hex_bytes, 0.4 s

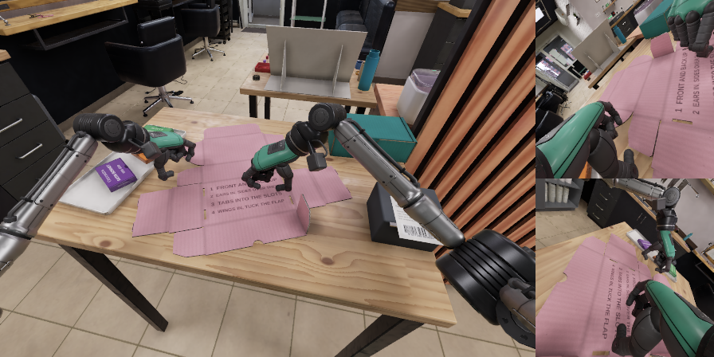R 8 410 385, 0 100 0, -99 0 12, 21, tips 17 22 107, 17 72 108, 7 44 74, -10 40 66, -21 39 60. L -221 417 463, 5 100 8, -51 9 -85, 29, tips 16 -16 107, 16 -77 108, 6 -44 74, -9 -40 66, -21 -39 59. Base. Head -6 34. Camera 433, 1 70 72, 100 -2 0

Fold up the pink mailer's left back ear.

84C84A8F1800800800C7C8008008008008008008008008008008008008008008007D18508287FF80381CB25800800800800800800800800800800800800800800800800800800800800
